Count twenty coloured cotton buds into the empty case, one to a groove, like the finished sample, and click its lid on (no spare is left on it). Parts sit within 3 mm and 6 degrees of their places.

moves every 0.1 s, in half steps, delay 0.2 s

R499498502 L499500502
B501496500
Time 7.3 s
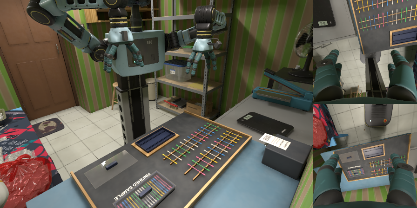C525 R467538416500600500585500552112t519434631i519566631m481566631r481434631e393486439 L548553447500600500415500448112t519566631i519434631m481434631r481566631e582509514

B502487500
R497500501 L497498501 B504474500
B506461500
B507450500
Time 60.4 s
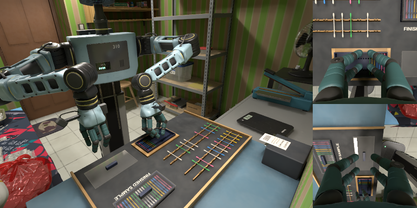C525 R448588365500600500431500573026t519479631i519521631m481521631r481479631e374543382 L500605399526593473427500432009t519513631i519488631m481487631r481513631e537528465

L587526471484500487500e514510517
L558532482488500489500e507510508
L533530491
L513520498496500495500
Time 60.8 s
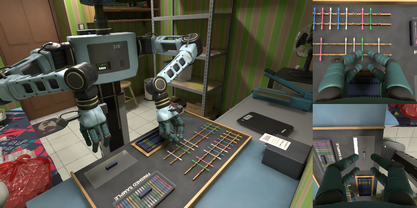C525 R448588365500600500431500573026t519479631i519521631m481521631r481479631e374543382 L516609394533588466427500431009t519513631i519488631m481487631r481513631e540529469

hold
hold
hold
L499512502
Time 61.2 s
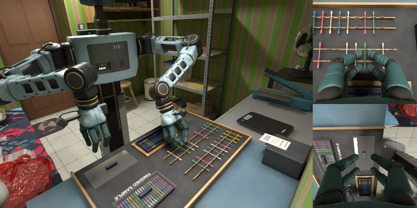C525 R448588365500600500431500573026t519479631i519521631m481521631r481479631e374543382 L518611393535587464427500431009t519513631i519488631m481487631r481513631e540530469

L498522503498500499500
L498524503
L499516502t500494500i500505500m500505500r500495500
hold
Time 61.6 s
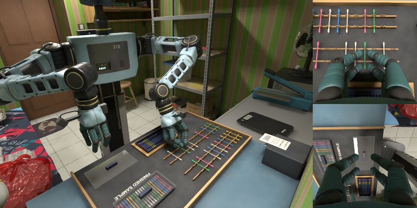C525 R448588365500600500431500573026t519479631i519521631m481521631r481479631e374543382 L518614393535586464428500431009t519513631i519488631m481487631r481513631e539532468

L501502503i500505500
L503502504t500495500i500505500m500505500r500495500
Li500504500m500500499r500494500
L503494504t500499499i500501499m500502499r500498499
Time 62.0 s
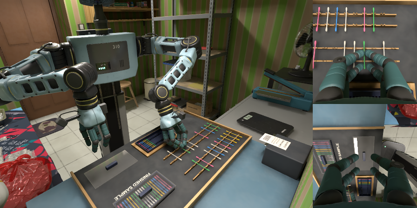C525 R448588365500600500431500573026t519479631i519521631m481521631r481479631e374543382 L518615393535586463427500431000t519507631i519492631m481490631r481510631e539532468

L501484503t500497497i500505497m500505497r500495497
L493466505503500504500t500497498m500506498r500495497
L478452511506500506500t500496499i500506498m500507498r500494498
L450448525510500510500t500496499
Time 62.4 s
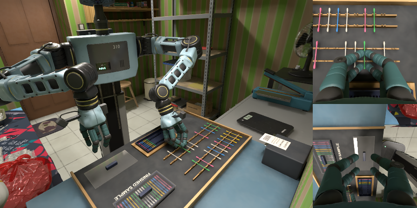C525 R448588365500600500431500573026t519479631i519521631m481521631r481479631e374543382 L518613393535586464427500431000t519506631i519493631m481491631r481508631e540531469

L419454538514500512500
L397468545515500515500
L388482549517500514500
L395500549516500513500i500505498
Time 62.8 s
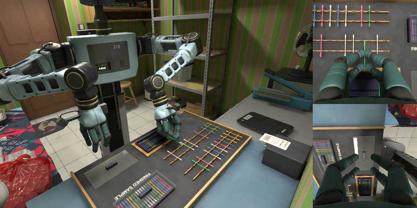C525 R448588365500600500431500573026t519479631i519521631m481521631r481479631e374543382 L507605398529591469427500431000t519506631i519493631m481491631r481508631e539527468

L407512544516500513500
L432522531512500511500t500497499
L459524520e483512481
L481518510504500505500
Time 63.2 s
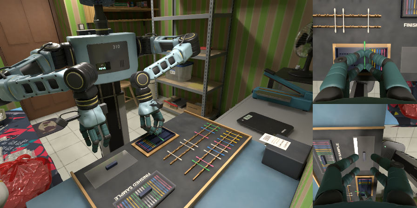C525 R448588365500600500431500573026t519479631i519521631m481521631r481479631e374543382 L490606405522595477427500431000t519506631i519493631m481491631r481508631e535529463

Li500504498
hold
hold
L499512502
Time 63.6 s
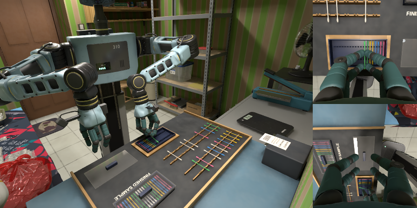C525 R448588365500600500431500573026t519479631i519521631m481521631r481479631e374543382 L488608406520596479427500431000t519506631i519493631m481491631r481508631e534529462

L500526500501502503500t500498499
L500530500
L503524499
Lt500500499i500501499m500503499r500497498
Lt500505499i500496499m500499499r500501499
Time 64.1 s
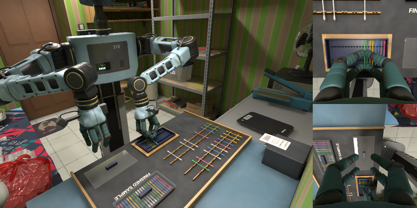C525 R448588365500600500431500573026t519479631i519521631m481521631r481479631e374543382 L488612406519596479427500432000t519506631i519493631m481491631r481508631e533531461

Lt500508500i500493500m500496500r500504500
L501496503r500504500
L501488503m500497500
L502476501498500499500t500501500i500499500
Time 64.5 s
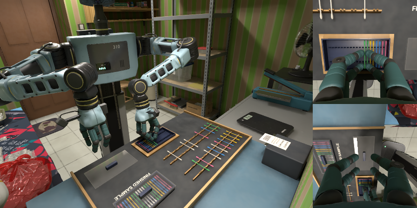C525 R448588365500600500431500573026t519479631i519521631m481521631r481479631e374543382 L488613406519596479427500432006t519511631i519489631m481489631r481510631e533532461

L509466491497500498500
L521462479494500494500
L541464459490498490500
L559472439486498488500t500499500i500501500
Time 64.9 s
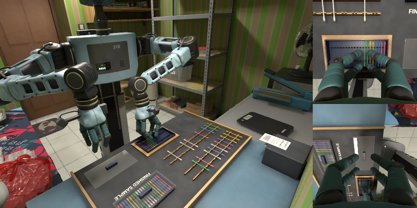C525 R448588365500600500431500573026t519479631i519521631m481521631r481479631e374543382 L488610405519596479427499432011t519514631i519486631m481487631r481513631e534531462

L573486426484498484500
L575500423484500484500
L569516431484500484500
L557526443484500487500
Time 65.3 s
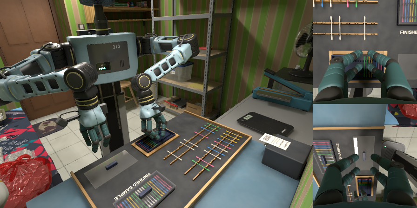C525 R448588365500600500431500573026t519479631i519521631m481521631r481479631e374543382 L497605396525593473427500431010t519513631i519487631m481487631r481513631e534528462

L539532462487500490500
L522528480490500492500
L508520493
hold
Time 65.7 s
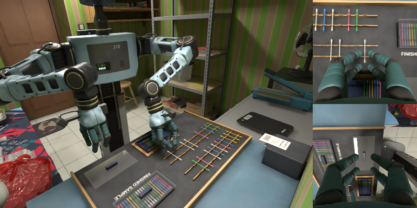C525 R448588365500600500431500573026t519479631i519521631m481521631r481479631e374543382 L508610385533588465428500431009t519513631i519487631m481487631r481513631e532532460

hold
hold
hold
L501510503
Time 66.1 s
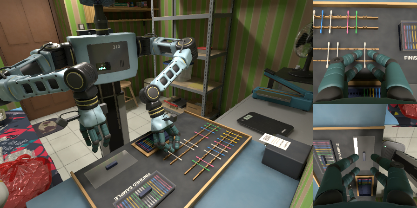C525 R448588365500600500431500573026t519479631i519521631m481521631r481479631e374543382 L509612384534587464427500431009t519513631i519487631m481487631r481513631e532532460

L502520501e490506490
L502522501e490508490
L500516500t500495500i500504500m500505500r500495500
L501506503
Lt500495500i500504500r500495500
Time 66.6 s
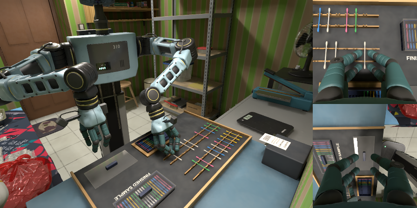C525 R448588365500600500431500573026t519479631i519521631m481521631r481479631e374543382 L509614384534587464427500431009t519513631i519487631m481487631r481513631e531533459

Lt500495500i500505500m500505500r500494500
L501500503m500499500r500494500
L501492503t500499500m500501499r500498499
L500482504t500497498i500504498m500506497r500494497
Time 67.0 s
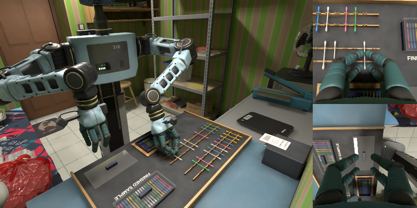C525 R448588365500600500431500573026t519479631i519521631m481521631r481479631e374544381 L509615384534587463427499431000t519507631i519492631m481491631r481510632e531533459

L497466510503498502500t500498498
L487454520506498506500
L468450541511500509500t500498499m500506498
L449454563514500512500
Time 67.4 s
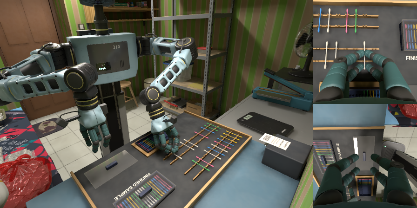C525 R448588365500600500431500573026t519479631i519521631m481521631r481479631e374544381 L508611385534587465428500431000t519506631i519493631m481491631r481508631e532531460

L436468581516500513500
L430482589515500515500
L432500586516500513500
L439512576516500513500
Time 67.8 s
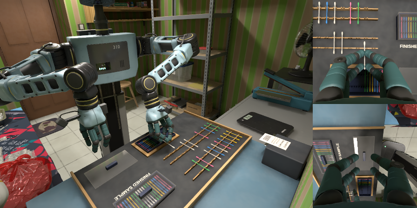C525 R448588365500600500431500573026t519479631i519521631m481521631r481479631e374544381 L500604395528592471428500431000t519506631i519493631m481491631r481508631e535527463

L455522555512500511500
L473524535510500508500
L488518518
hold
